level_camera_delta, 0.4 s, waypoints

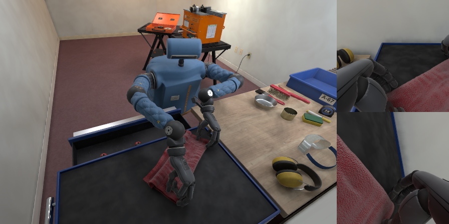R 43 584 256, -40 81 -44, 71 -4 -71, 40, tips 17 19 123, 26 75 125, 6 75 124, -13 40 67. L 181 583 498, -39 81 -44, -70 5 72, 40, tips 17 -18 123, 26 -75 125, 6 -75 125, -13 -40 67. Camera 715, 2 64 77, 100 -3 0

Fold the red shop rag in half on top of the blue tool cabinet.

R500507500500500500499t500502500i500498500m500499500r500500500 L500502499500500500498t500498500i500503500m500502500r500500500
